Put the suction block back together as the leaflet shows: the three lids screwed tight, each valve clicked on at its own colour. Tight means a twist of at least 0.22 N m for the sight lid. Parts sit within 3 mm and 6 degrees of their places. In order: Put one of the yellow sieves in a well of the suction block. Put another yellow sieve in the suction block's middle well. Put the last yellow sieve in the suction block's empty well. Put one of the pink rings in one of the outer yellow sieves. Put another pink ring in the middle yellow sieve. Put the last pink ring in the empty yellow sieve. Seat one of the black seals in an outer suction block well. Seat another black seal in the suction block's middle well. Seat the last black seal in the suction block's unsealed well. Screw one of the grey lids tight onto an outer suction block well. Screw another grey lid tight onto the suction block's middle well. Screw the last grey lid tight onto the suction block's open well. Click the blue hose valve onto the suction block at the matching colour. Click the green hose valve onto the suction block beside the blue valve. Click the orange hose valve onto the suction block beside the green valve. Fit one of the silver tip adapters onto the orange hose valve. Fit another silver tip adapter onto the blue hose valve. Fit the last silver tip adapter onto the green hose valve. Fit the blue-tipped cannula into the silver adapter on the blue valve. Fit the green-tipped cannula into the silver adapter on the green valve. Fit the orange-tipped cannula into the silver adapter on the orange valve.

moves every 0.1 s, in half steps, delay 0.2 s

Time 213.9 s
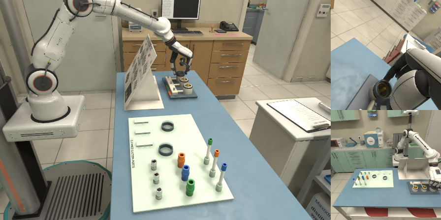C531 R527620559499600501598500520028t521533676i522600678m509563590r486559581l469559573e412525494

R499496498497566500500
R499496498497562500500
R499496498497554500500
R498496497497550500500
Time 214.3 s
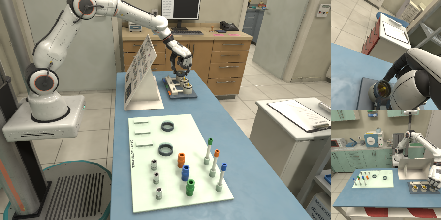C531 R527620558500600501596501474028t521533676i522600678m509564589r486560580l469559573e414530502

R498496497497548500500
R498496497498548501500
R498496497498546501500t505515497r500501499
R498496497498546501500
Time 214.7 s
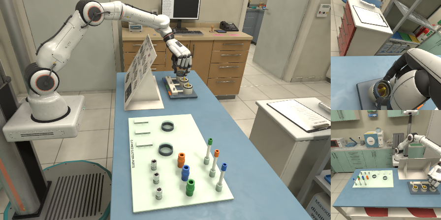C531 R527620558501600501579500439028t519533676i522600678m509564589r486560580l469559573e419538509

R499496498498548501500t508515498
R498498497498536501500
R496498498498516501500
hold
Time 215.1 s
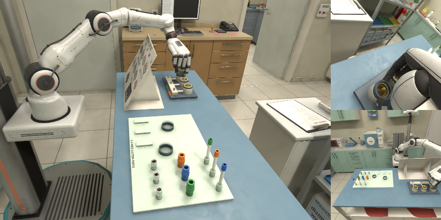C531 R528620558501600500554500416027t517533676i523599678m509564589r486561579l469559573e426550516

Rt509514497
Ri500486497
Rt505506499i500493499
R496498495500504500500t499500500i500501500
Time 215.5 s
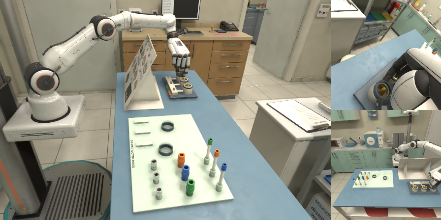C531 R528620559500600500549500413027t518534676i523599678m509564589r486561579l469559573e428554518

Rt500499500
Rt500498500i500501500
Rt500498500i500502500
Rt500497500i500503500
R499498498t502494500i500507499m500498506r500497504l501497503
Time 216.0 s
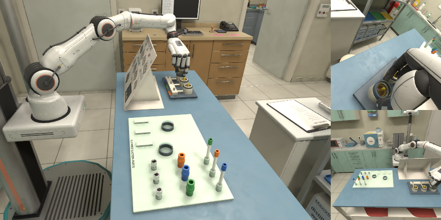C531 R527620558500600500548500412030t517532676i523601678m509564589r486561579l469559573e428554518

Rt503494500i499505499m500497510r500497509l501497508
Rt503496500i499503500m500497511r500498506l500499506
Rt502499500m499500509r500499504l500499504
R498490497m499501506r500500503l500500502
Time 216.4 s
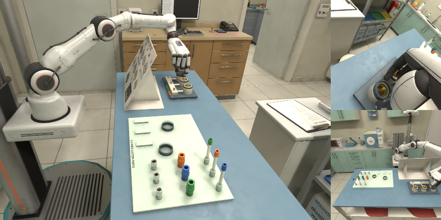C531 R528620559500600500548500412037t519526676i523607678m509562595r486558584l470556576e428555518

R498478497t501500500l500500502
R496456495500496500500m500500502r500500503l501500502
R494434492500490500500r500500503l501500502
R491412484500482500500r500500503l501500502
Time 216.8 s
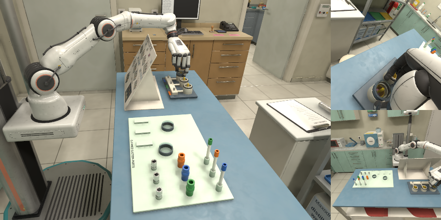C531 R527618558500600500548500412039t521525676i522608678m508562604r486558589l469556581e428555518

R487402475500474500500r500500503l500500502
R486404463500468500500l500500502
R485414452501464502500
R487442438501464502500
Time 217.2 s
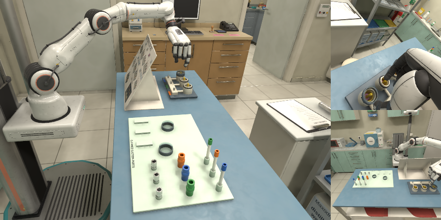C531 R526601556500600500559500419038t521525676i522608678m509561605r486557592l470556583e423544513

R489466424500464500500
R489488409502464499500
R490504397502464499500
R490514391502466499500
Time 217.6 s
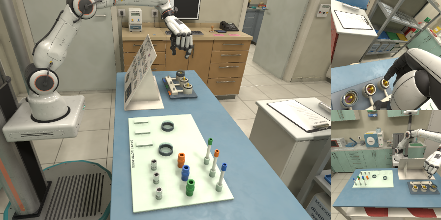C531 R523588543499600499578500438038t521525676i522608678m509561605r486557594l470556584e411527499

R490520391500466500500
R492520393500466500500
R490518391502468499500
R490518391502468499500
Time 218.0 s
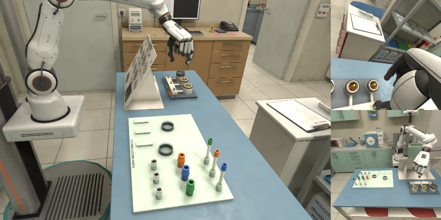C531 R521591521499600500592501462038t521525676i522608678m509561605r486557594l470556584e398516483

R492518390499466498500
R493518394499468498500
R492518400502470499500
R493518404502470499500
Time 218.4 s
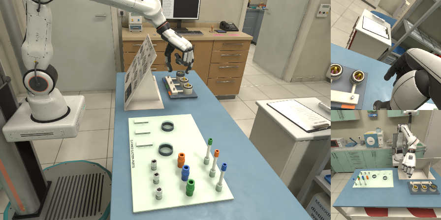C531 R520595498500600500599500487038t521525676i522608678m509561605r486557594l470556584e388512473

R493516409500472500500
R493516411500472500500
R491518408500470500500
R491518408500470500500
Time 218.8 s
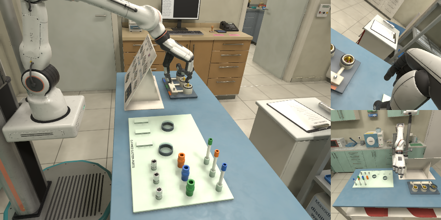C531 R518599478500600500600500510038t521525676i522608678m509561605r486557594l470556584e385511468

R487524406501468502500
R481534405501466502500
R472544409500466500500
R462552414498466501500
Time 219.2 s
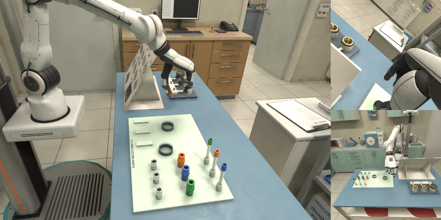C531 R516604458500600500594500533038t521525676i522608678m509561605r486557594l470556584e389512464

R462558426498468501500
R467560440498472501500
R478552462500482503500
R487540482500492503500
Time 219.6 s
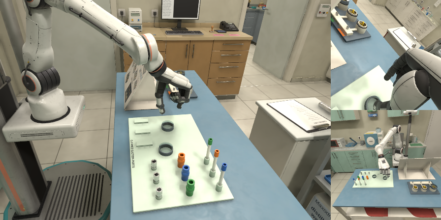C531 R509615440501600500583499556038t521525676i522608678m509562605r486557594l470556584e396515456

R496522498
hold
hold
hold
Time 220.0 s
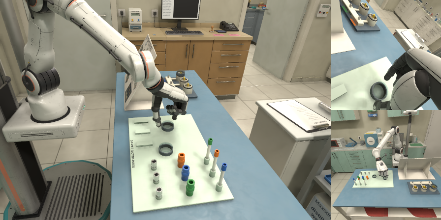C531 R506624434500600500578500562038t521525676i522608678m509561605r486557594l470556584e400517452

hold
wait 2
R500498503
hold
hold
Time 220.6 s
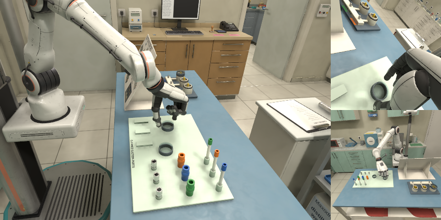C531 R506624435500600500578500562038t521525676i522608678m509561605r486557594l470556584e400517452

R497500500
R500506500
R503512500
R504520502
R503524500
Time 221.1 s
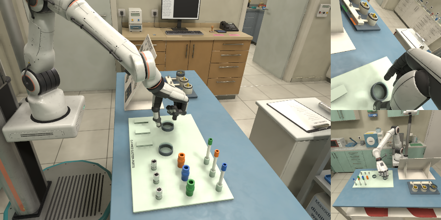C531 R506624435500600500578500562038t521525676i522608678m509561605r486557594l470556584e401517452

R500520500
R500512500
hold
Ri499500500
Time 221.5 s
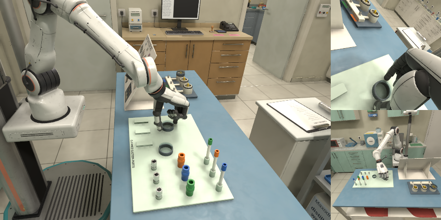C531 R507629435500600500578500562038t521525676i522608678m509561605r486557594l470556584e403518451

hold
R497500500
Rt501503500i500497500
Rt500505500i500495500
hold
Rt500504500i500494500
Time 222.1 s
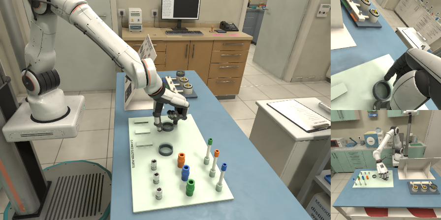C531 R507630435500600500578500562038t521526676i521608678m509561605r486557594l470556584e403518451

Rt500504501i500494500
Ri500494500
Rt500504500i500494500
Rt500503499i500495499
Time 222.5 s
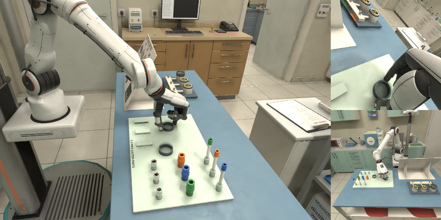C531 R507630435500600500578500562030t521531676i521603678m509561605r486557594l470556584e403518451

Rt501508498i501490498m500500497r500500497l501500497
Rt501514497i502484496m500500495r500500496
Rt502515497r500500496l501501496
Rt501516497i501484497m500500495r500500496l501501496
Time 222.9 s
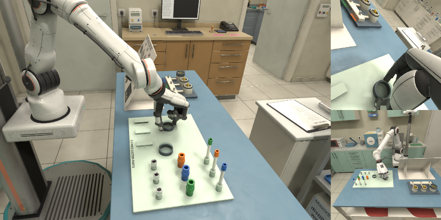C531 R507630435500600500578500562028t521532677i521601678m509562603r486557592l470556583e403518451

R498498501m500500496r500500496
R498488501m500500496r500500496l500501497
R497476500i502485497m500500496r499501496l500501497
R499468498t502516497m500500496r499501496l500501497
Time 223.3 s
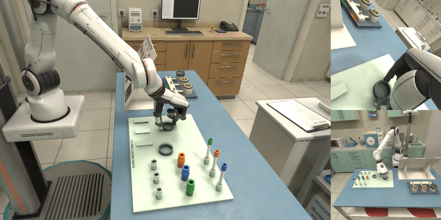C531 R507630435500600500578500562027t521533677i521600678m509562597r486557587l470557578e403518451

R500470500m500500496r500501496l500501497
R498480501m500501496r500501496l500501497
hold
Rm500502498r499502498l500501498
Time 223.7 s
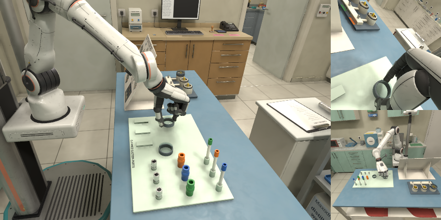C531 R507624435500600500578500562027t521533677i521600678m509562592r486558582l469559575e401517452

hold
R500498503
R501492512500498500500
R505484524500494500500
R510470547500490500500
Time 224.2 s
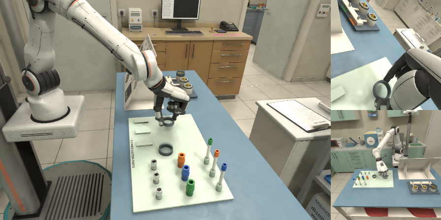C531 R507623435500600500578500562028t521533677i521600678m509564590r486560580l469560572e401517452

R515458568500488500500
R518450583500486500500
R519450595500482500500
R521458598500482500500
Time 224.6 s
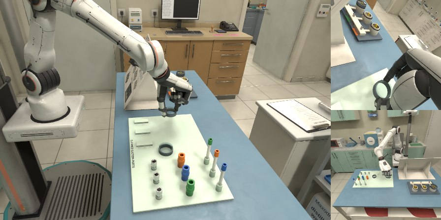C531 R510617447500600500573500568028t521533677i521600678m509564590r486560580l469560572e400517455

R522464602502482499500
R522468605503482500500
R522476602503482500500
R523482607502484499500
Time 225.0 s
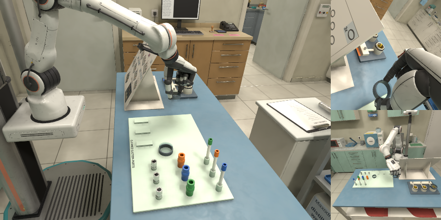C531 R515608468500600499563501578028t521533677i521600678m509564590r486560580l469560572e401516460

R523490604502484499500
R524492608502482499500
R524498606502482499500
R522498605502484499500
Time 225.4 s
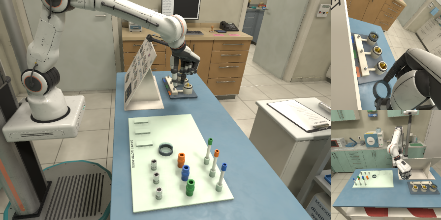C531 R521605492499600499552502585028t521533677i521600678m509564590r486560580l469560572e407519465

R522500605503484498500
R524506608503482498500
R522516602503484500500
R521524594503484500500
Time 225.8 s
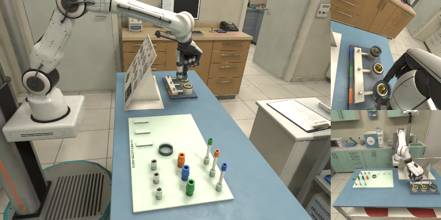C531 R527605515499600499541502591028t521533677i521600678m509564590r486560580l469560572e416523472

R517530582503486498500
R513526555503490498500
R507518534503494498500
R504508512
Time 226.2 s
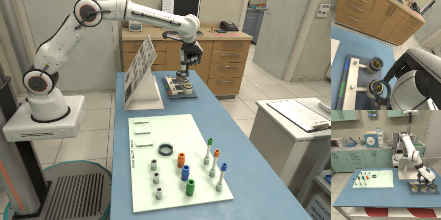C531 R531610535498600498530502595028t521533677i521600678m509564590r486560580l469560572e427532480

hold
R499498496502500499500
hold
hold
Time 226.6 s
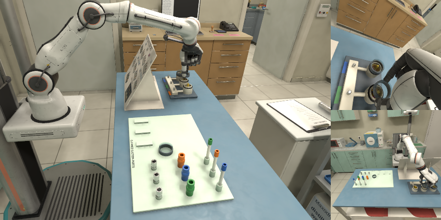C531 R532612538499600499528501596028t521533677i521600678m509564590r486560580l469560572e429534482

R496504498
R496510498
R494512499
R494512499
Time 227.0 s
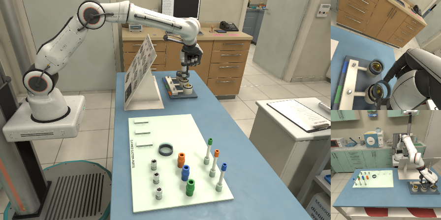C531 R532613538499600499528501596028t521533677i521600678m509564590r486560580l469560572e429534482

R494510499
R497508500
R499506498
R499506498
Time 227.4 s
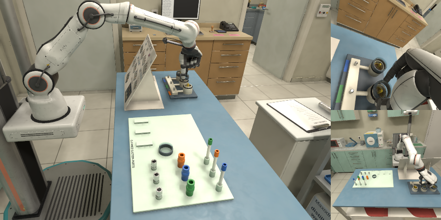C531 R531616538499600500528501596028t521533677i521600678m509564590r486560580l469560572e429534482

R498506497
R498504497
R499500498
hold
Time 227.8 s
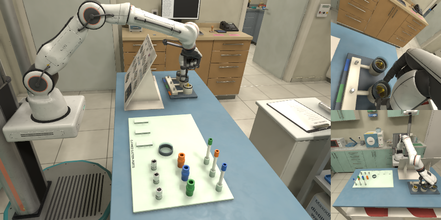C531 R531618538499600500528501596028t521533677i521599678m509564590r486560580l469560572e429534482

hold
R499500498500530500500
R499500498500558500500
R496500498499566498500
R497500500499562498500
R497500500498558497500
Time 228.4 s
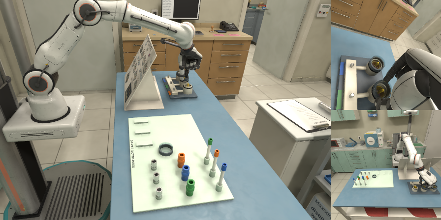C531 R531618538498600500548501588028t521533677i521599678m509564590r486560580l469560572e424530482

R497500500498552497500
R497500500499548498500
R497500500499548498500
R497500500499546498500
